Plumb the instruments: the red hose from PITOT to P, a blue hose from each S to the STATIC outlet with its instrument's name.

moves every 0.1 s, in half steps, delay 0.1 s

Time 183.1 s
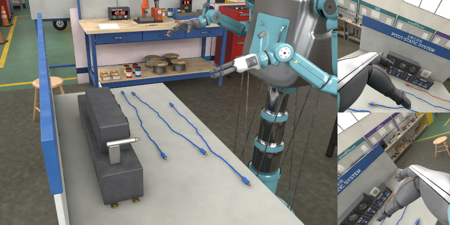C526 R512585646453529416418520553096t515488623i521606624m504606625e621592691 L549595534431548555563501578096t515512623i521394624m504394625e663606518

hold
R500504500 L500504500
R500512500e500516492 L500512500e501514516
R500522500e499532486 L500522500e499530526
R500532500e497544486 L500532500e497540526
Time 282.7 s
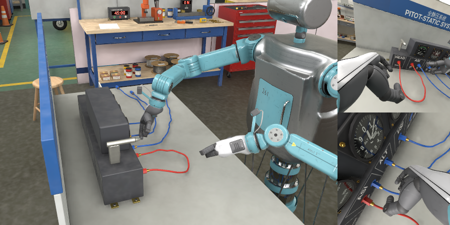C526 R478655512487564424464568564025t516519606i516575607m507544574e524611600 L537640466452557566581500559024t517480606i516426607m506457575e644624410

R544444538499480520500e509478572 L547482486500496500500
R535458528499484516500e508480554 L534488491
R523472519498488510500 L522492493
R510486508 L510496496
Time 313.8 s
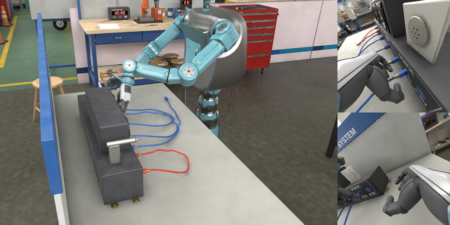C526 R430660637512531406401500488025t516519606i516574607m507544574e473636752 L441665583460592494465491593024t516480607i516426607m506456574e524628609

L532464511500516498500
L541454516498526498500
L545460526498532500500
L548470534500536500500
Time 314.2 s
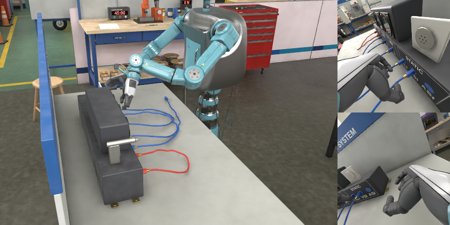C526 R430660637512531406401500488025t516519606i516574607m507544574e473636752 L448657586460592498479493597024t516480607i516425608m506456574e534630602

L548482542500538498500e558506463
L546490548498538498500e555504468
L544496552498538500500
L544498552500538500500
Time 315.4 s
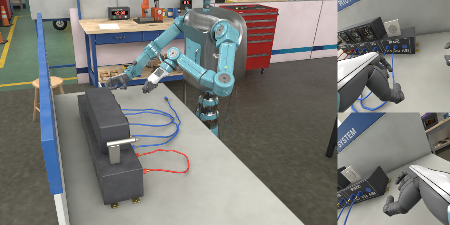C526 R430660637512531406401500488025t516519606i516574607m507544574e473636752 L476653617469592524556496583024t516480607i516425608m506456574e564630588

L536520552500536500500
L536520552500538502500
L536520552500538502500
L536520552500538502500
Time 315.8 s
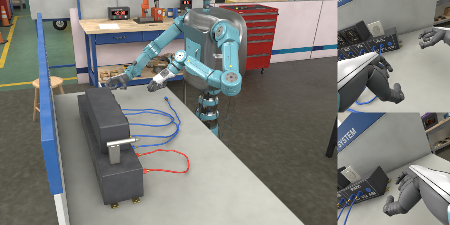C526 R430660637512531406401500488025t516519606i516574607m507544574e473636752 L485657629477592531576497565024t516480607i516425608m506456574e572628586

L536522554500538502500
L536522552500538500500
L530528549498536500500
L522534543500532502500
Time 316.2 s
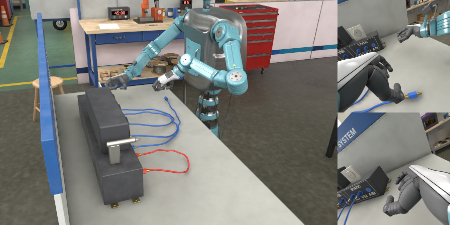C526 R430660637512531406401500488025t516519606i516574607m507544574e473636752 L494662642486592536593499538024t516480607i516425608m506456574e579626585

L511542534500528502500
L503546524500524500500
L499538516500518500500
L498526510500510500500
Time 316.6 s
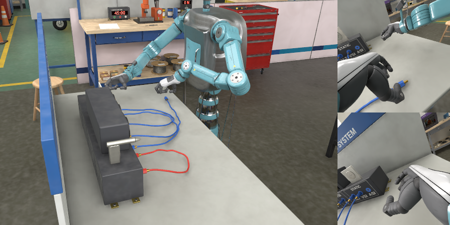C526 R430660637512531406401500488025t516519606i516574607m507544574e473636752 L496670648492592538598500520024t516480607i516425608m506456574e579628586

L500512504500504500500
L500504502
hold
hold
L505500484500496500500
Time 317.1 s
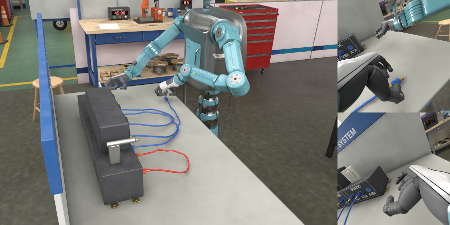C526 R430660637512531406401500488025t516519606i516574607m507544574e473636752 L496673650494592538599500516024t516480607i516425608m506456574e579629587

L511500468500490500500
L514500459500488500500e527462481
L514500463500488500500
L509500476
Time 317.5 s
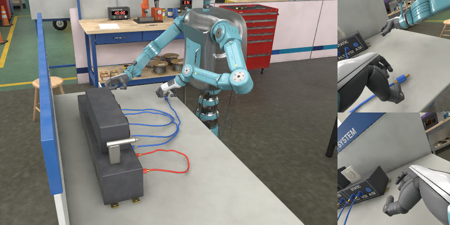C526 R430660637512531406401500488025t516519606i516574607m507544574e473636752 L498673643492592538598500522024t516480607i516425608m506456574e584623584

hold
hold
hold
L498508506t501495500i501506500
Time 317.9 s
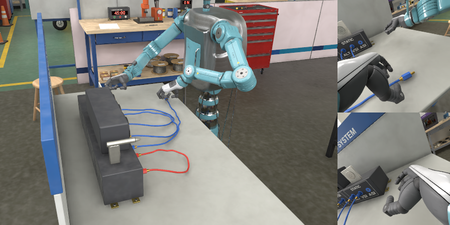C526 R430660637512531406401500488025t516519606i516574607m507544574e473636752 L499673641491592537597500524024t516480607i516425608m506456574e585622584

R500500502 L497518512
R498500504 L497526514500502500500t501495500
R496500506 L495528514i500506500
R496500506 L496522510i500505500
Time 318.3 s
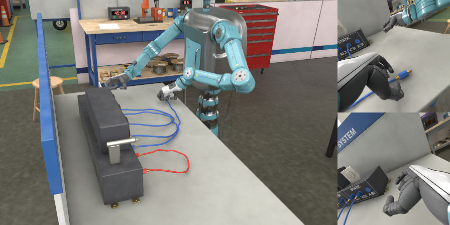C526 R430660638512531406401500488025t516519606i516574607m507544574e473636753 L498678644491592538597500523016t517475607i517432608m506456574e584626586

R496500508 L498516506t500499500i500506500
R496500510 L500508502t500498500i501506500
R497500512 Lt500497500i501506500
R497500512 Lt501496500i501506500
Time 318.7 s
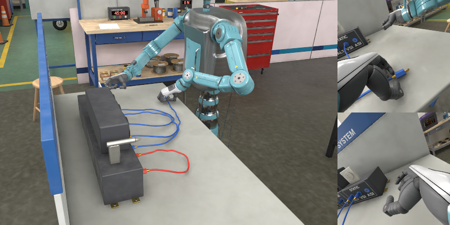C526 R429660640512531406401500488025t516519606i516574607m507544574e472636755 L498680645491592538597500523010t517473606i518439608m506456574e584628587

R494500510 Lt500496500i500506500
R494500510 Lt500496500i500505500
R494500510 Lt500496500i501505500
R497500512 Lt500496500i501505500
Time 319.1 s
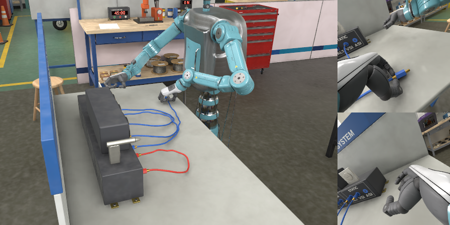C526 R428660642512531406401500488025t516519606i516574607m507544574e472636757 L498680645491592538597500523003t518469606i519445608m506456574e584628587

R497500512 Lt500499500i500501500
R495500512 L500496500500498500500t500498499i500502498m500500499
R494500510 L500488500500496500500t500495497i501505496m500500497
R496500510 L500470498502488500500t500494497i501506496
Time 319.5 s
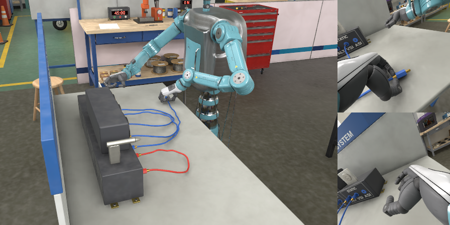C526 R427660644512531406401500488025t516519606i516574607m507544574e472636759 L498679645491592538597500524001t518467607i519446608m506456574e584628587

R497500512 L498456494502478500500t500497498i501503498m500500497
R495500512 L485456487500470498500i501504499m500500497
R495500512 L471464479500464498500m500500497
R496500510 L459474468500462498500t500497498m500500497
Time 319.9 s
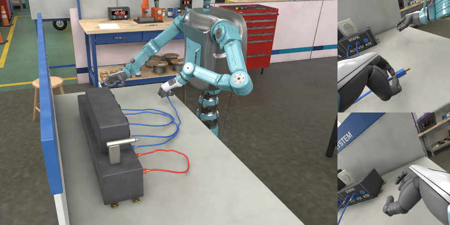C526 R426660647511531406401500488025t516519606i516574607m507544574e471635761 L495670642484592536590499544000t518466606i520446608m506456569e581630588

R497500512 L450482460500462498500i500505498m500500497
R497500512 L448486456502462498500
R495502512 L446486456502462498500m500500497e453522516
R494502510 L446486456500462498500e447520516
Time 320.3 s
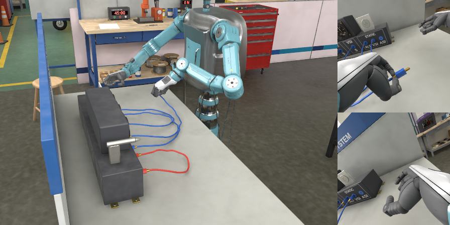C526 R426660649512531406401500488025t516519606i516574607m507544574e471635763 L485667634477592532576497564000t518466606i519446608m506456566e575635591

R495500512 L446486456500462500500e445520520
R495500512 L446488456500462500500e445518522
R497500512 L448488456500462500500
R496500510 L448486456500462500500
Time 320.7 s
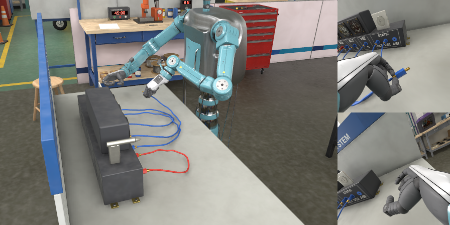C526 R424660652511531406401500488025t516519606i516574607m507544574e471635765 L473664624469592525555496583000t518466606i519446608m506456565e564639595

R496500510 L446486456502460500500
R495500512 L448490458502460500500t500496498i501506497m500499500
R495500512 L452496462500462500500i501505498
R497500512 L458504466500462500500i501506497m500499499
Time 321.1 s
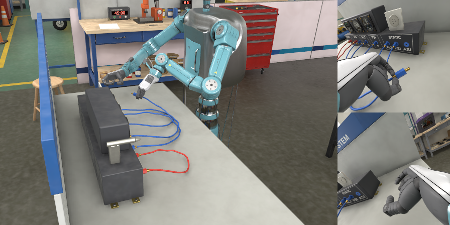C526 R423660654511531406401500488025t516519606i516574607m507544574e471635767 L462662615464592517529494595000t518466606i519446608m506456565e551641601

R496500510 L463510468502462500500t500495498i501507497
R495500512 L467514469502462500500t500494497i501508496m500500499e455494524
R495500512 L469514471500462500500t501493497i502508496m500500499
R496500510 L467514471500462500500
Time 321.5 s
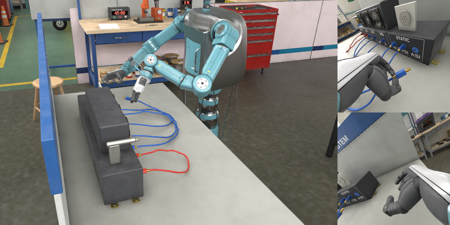C526 R423660657512531406401500488025t516519606i516574607m507544574e471634769 L454664607461592507501493600000t518466607i519447608m506455564e541641607

R498500508 L467516471502462500500
R496500508 L467516471502464500500
R496500506 L467514473500466500500t500494497i499507496
R498500504 L467508477500474502500
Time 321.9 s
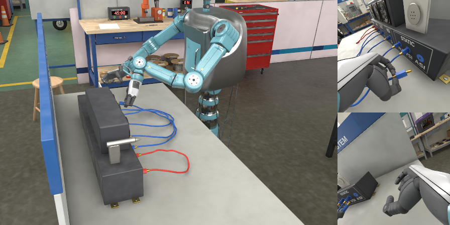C526 R422660659512531406401500488025t516519606i516574607m507544574e471634771 L446668600461592496471492595000t518466607i521447609m506455563e528638616

L469504481500484502500t501492496i500508495
R500500502 L475502487t501493497i502507496
L484500493t501496498i501505497
L492500496
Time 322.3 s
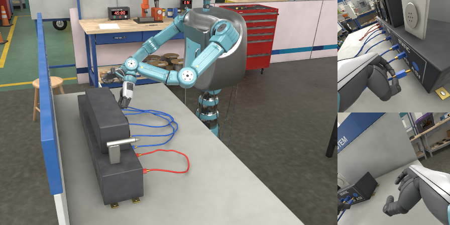C526 R422660659512531406401500488025t516519606i516574607m507544574e471634771 L441669597461592494464491593000t517466607i520447609m506455563e523635618

Lm500500501
hold
hold
L496498498
L494498494500498500500
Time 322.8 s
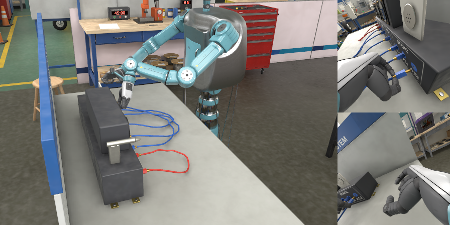C526 R422660659512531406401500488025t516519606i516574607m507544574e471634771 L440669597461592494465491593000t517466607i519447609m506455564e522634619

L490498492
L488498493
L488498495
L490498496
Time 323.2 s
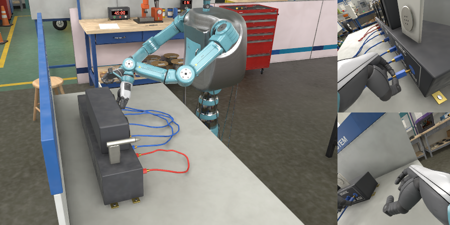C526 R422660659512531406401500488025t516519606i516574607m507544574e471634771 L438668596461592493464491593000t517466607i519447609m506455564e520632619

hold
Lt501495498i501506497
Li501507496
Lt502494497
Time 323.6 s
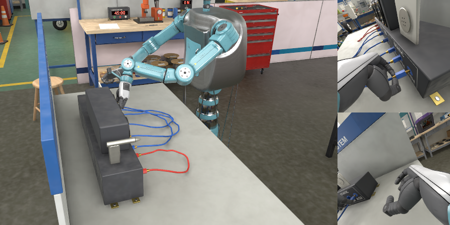C526 R422660659512531406401500488025t516519606i516574607m507544574e471634771 L437668595461592493464491593000t517466607i519447609m506455564e519631620

L498500500t502492496i502509495
L496496502t502487493i503513491
L492492506t502485492i503515490
L490490506t503485492m500500499
L488490507
